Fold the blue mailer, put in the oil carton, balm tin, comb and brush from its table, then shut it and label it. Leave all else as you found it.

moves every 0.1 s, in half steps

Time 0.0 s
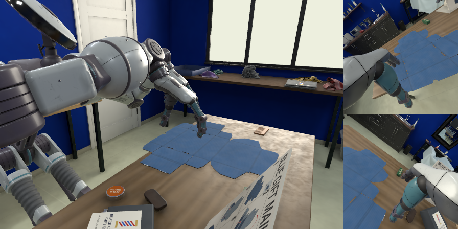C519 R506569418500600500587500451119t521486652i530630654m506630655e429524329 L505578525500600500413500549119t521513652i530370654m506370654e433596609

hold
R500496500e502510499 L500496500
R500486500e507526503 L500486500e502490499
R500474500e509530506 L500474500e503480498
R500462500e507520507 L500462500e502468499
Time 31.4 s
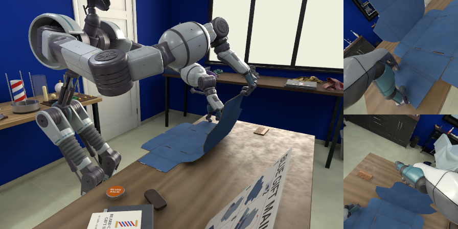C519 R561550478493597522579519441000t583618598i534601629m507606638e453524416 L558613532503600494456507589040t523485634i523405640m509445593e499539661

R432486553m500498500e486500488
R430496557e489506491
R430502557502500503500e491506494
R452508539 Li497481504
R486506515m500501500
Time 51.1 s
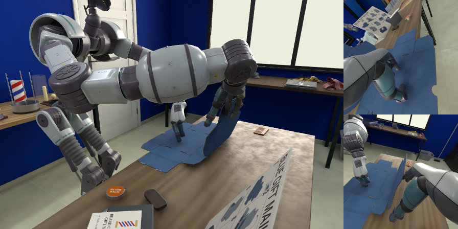C519 R539567429471593521565503576119t522486652i529629654m506630655e431533402 L506612487516599496502503600034t523479638i523404641m509445593e509548629

R496624505510492508500 Li500501501
R492630506506498508500e496550515
R489628508503500508500i501504499e493546515 Lt500497501
R489618508i501506498e490544514
R490600507501500502500e491538511
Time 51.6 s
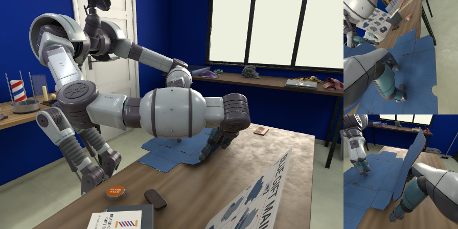C519 R536600431465591525563503577119t522486652i530629654m506630655e431547407 L506612487516599496502504600032t522478638i523405640m509445593e509548629

R492578503i501504498 Li500500501
R495552503i500503499
R496532505i499501500
R500514503i499501500
R498512501 Lt500499501
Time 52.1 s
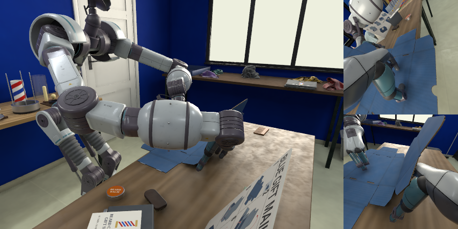C519 R535608432466591525564502577119t522486652i530631653m506630654e430552408 L506612487516599496502503600032t522477638i523405640m509445593e509549629

Li500500501
Rm499501500
hold
Lt500500501
Rm499501501
Rt500500499
hold
Lt500500501i500499502
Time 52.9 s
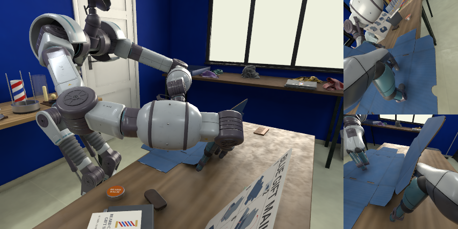C519 R535608432467591526564501577119t522487651i530628654m506630654e429552408 L506612487516599496501504600032t522478638i523405640m509445593e509549629

Rt500501500
Rt500502500m499502500 Lt499501501
Rt501504501
Rt501504501
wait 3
Lt499501501i500498502
hold
hold
Rm498502500
hold
hold
Rm498502501 Li500497502
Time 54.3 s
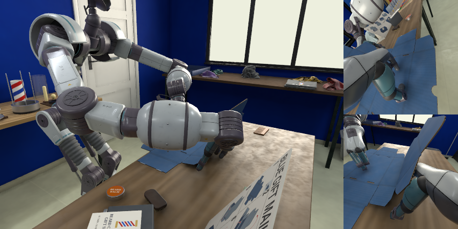C519 R534608432467591526564501577117t522492652i530628654m506630655e429552408 L506612487516599496501504600033t522478637i523405640m509445593e508549629

Lt498502501
hold
hold
Rm499503500
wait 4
Li500496502
Rm499503499
hold
hold
Rm499503500 Lt498503501
hold
hold
hold
Lt498502501
hold
hold
Li500495502
hold
hold
R498504504 Lt499502500
R493500507m498503501
R492492506 Li500495503
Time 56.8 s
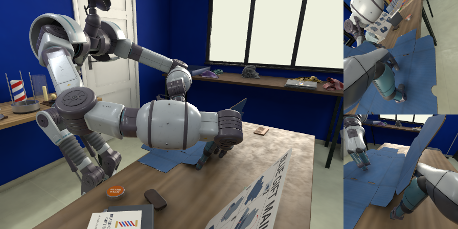C519 R534608433466591525564502577118t522492652i529628654m505633654e428552407 L506612487516599496501504600033t521478637i523405640m509445593e508549630

R492482506498500501500m500500501 Lt499502501
R489470508497500500500m501498500
R482460513498498497500t499496500i502502499m502497499
R469452522493498490500t499495500 Lt499501501
R457452530490500485500i503503499e428482457
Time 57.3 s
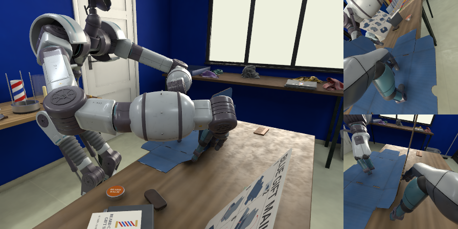C519 R529599436469593521564503577119t521488652i527628654m506631654e421550402 L506612487515599495501505600033t521479637i523405640m509445593e508549630

R448460537486498480500i504504499e420480456
R444474539487498478500i505504499e419486461
R444488542487498478500i505503499e419490469 Lt499500500
R444502542486496480500e426490474
R447514542487496482500 Li499494504
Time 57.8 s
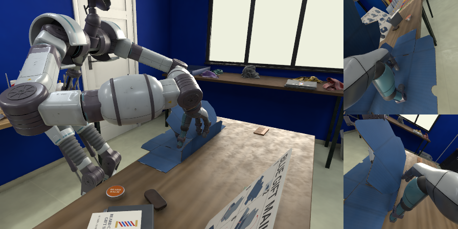C519 R516592445489599508565501576119t521486652i530630654m506630654e399545392 L506612487516599495501505600033t521478637i523405640m509445593e508549630

R449524538489498484500i503502499
R455532534489498488500i503503499
R462534526493498493500 Lt502501501
R474532518496498498500 Lt503501502
R486524512i502504499
